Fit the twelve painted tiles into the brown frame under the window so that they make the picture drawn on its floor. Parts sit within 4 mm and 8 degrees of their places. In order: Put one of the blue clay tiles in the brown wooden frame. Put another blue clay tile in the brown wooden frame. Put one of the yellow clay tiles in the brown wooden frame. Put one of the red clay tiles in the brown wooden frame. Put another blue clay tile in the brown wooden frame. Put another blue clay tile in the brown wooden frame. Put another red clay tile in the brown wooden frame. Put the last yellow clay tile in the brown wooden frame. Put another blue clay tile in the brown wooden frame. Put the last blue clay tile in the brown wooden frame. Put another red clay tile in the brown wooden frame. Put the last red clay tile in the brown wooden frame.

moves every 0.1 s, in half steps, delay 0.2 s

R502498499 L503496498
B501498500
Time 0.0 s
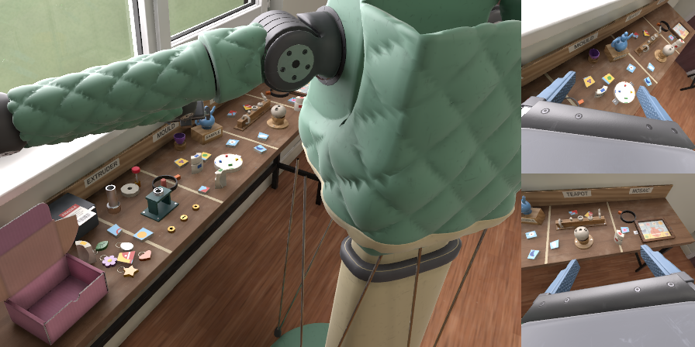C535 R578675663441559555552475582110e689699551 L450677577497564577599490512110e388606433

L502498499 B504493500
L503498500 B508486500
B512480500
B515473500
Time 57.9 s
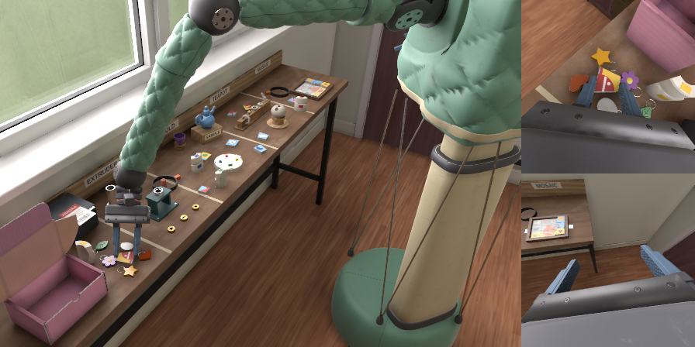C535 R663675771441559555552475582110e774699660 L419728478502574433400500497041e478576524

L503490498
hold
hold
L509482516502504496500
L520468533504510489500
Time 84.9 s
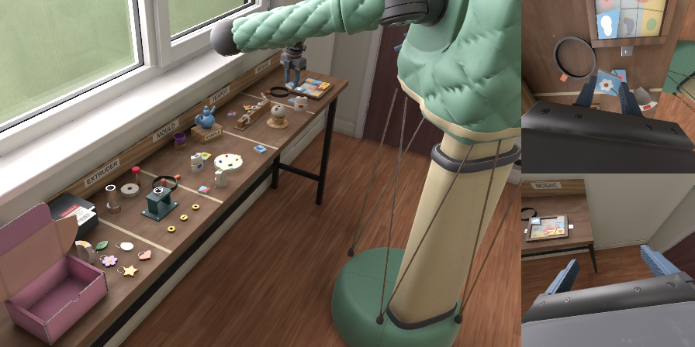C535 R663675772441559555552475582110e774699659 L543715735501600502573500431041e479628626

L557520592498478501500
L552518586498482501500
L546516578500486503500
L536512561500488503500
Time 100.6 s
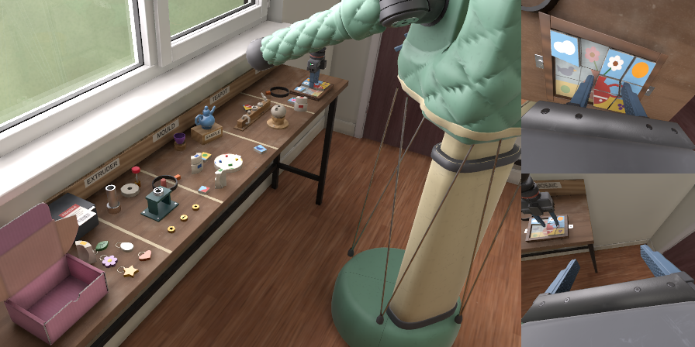C535 R663675772441559555552475582110e774699659 L570727763500600499543501590051e507652655

L471468455503492498500
L460468440503488498500
L453468431502486499500
L447466423502484499500e449480429
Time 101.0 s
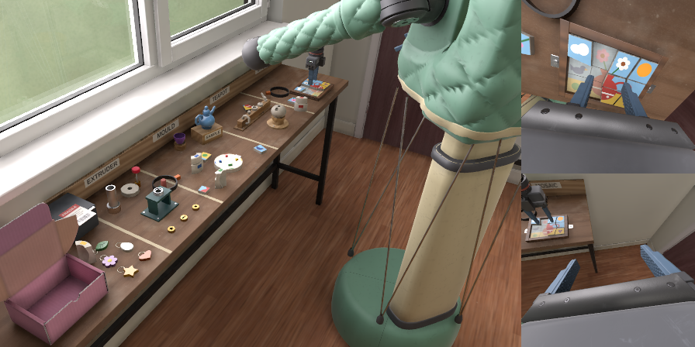C535 R663675772440559555552476582110e774699659 L567721758501600500540500591051e502650650

L442466416502482496500e446476418
L440470410502480496500e448476411
L440474407500480497500
L436474405502478499500
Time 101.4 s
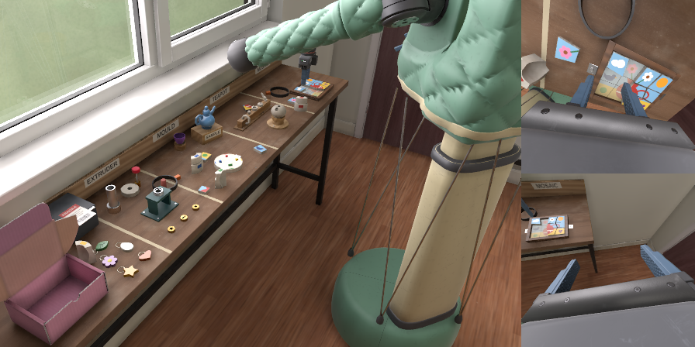C535 R663675772440559555552475582110e774699659 L556714743502600502530497596051e490646634

L437476407500476500500
L439482406499476498500
L437482407499476498500
L439486406497474500500
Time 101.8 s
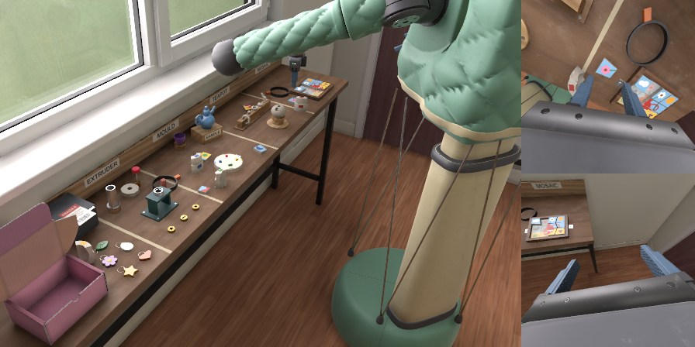C535 R663675771441559555552475582110e774699659 L541709721503600504511496599051e478638606

L439488406497472500500e474454409
L438490404497472500500e477448410
L439494406498474501500e484448412
L439496406497474502500
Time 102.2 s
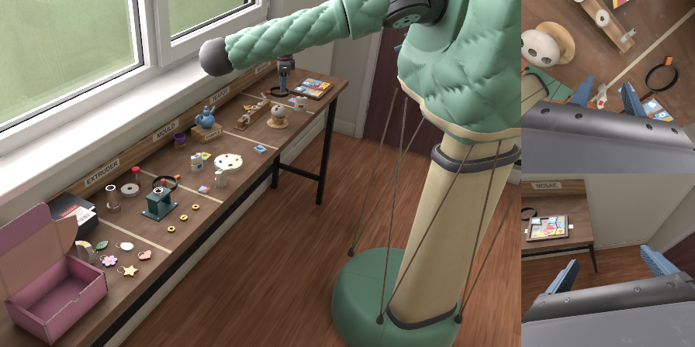C535 R663675771441559555552475582110e774699660 L526707701503600503491497600051e471627584

L438498404497472502500
L442500406497472500500
L438504404496470501500
L439506406497470502500
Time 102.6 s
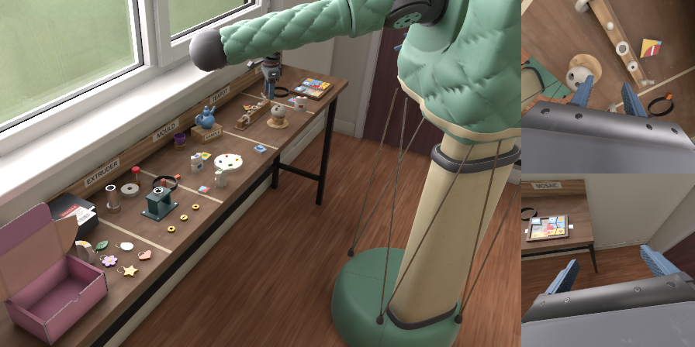C535 R663675771441559555552475582110e774699660 L513707681501600502472498596051e469614564

L442508406497472502500
L439510403497470502500
L439512406497470502500
L438514404498472504500
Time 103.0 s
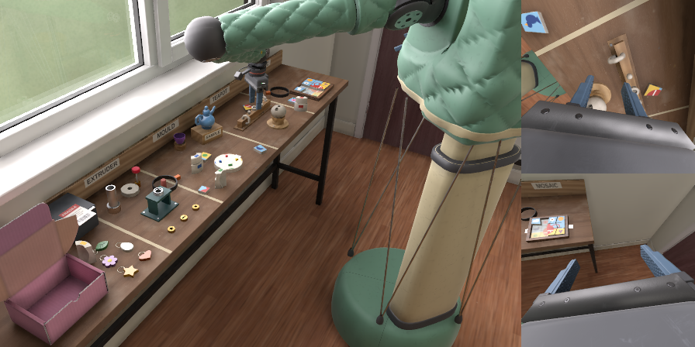C535 R663675771441559555552475582110e774699660 L501708663500600500454500589051e469603552

L440516407500474503500
L438518404498472501500
L437520407498474501500
L437522410498474501500
